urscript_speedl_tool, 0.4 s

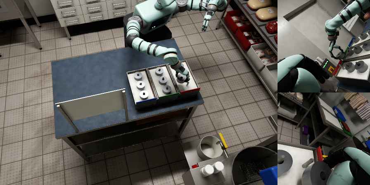R 275 1066 724, 1 100 0, 88 -1 -48, 48, tips 12 9 105, 18 70 105, 3 69 105. L 438 959 1049, -13 90 -41, 29 44 85, 24, tips 12 -21 105, 18 -57 105, 4 -57 105. Base. Camera 2075, 0 87 50, 100 0 0

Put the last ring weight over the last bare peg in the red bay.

speedl(in_tool([0.041, 0.095, 0.020, 0.00, -0.01, -0.12]), a=5) # right
rq_move(150) # right
set_thumb([0.000, 0.000, 0.000]) # right
set_index([0.000, 0.000, 0.000]) # right
set_middle([0.000, 0.000, 0.000]) # right
speedl(in_tool([-0.001, 0.001, 0.000, 0.00, 0.00, 0.00]), a=5) # left
rq_move(180) # left
set_thumb([0.000, 0.000, 0.000]) # left
set_index([0.000, 0.000, 0.000]) # left
set_middle([0.000, 0.000, 0.000]) # left
set_base([0.000, 0.000, 0.000])
